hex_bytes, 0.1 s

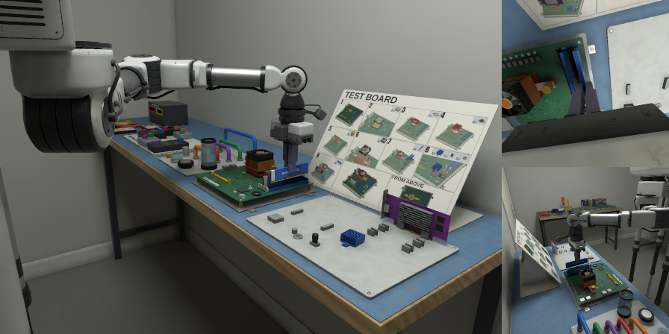R 104 277 915, 1 100 0, 59 0 -80, 5. Base. Camera 353, 0 29 96, 100 -1 0

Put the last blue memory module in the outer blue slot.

8067EC810800800800FFE800800800
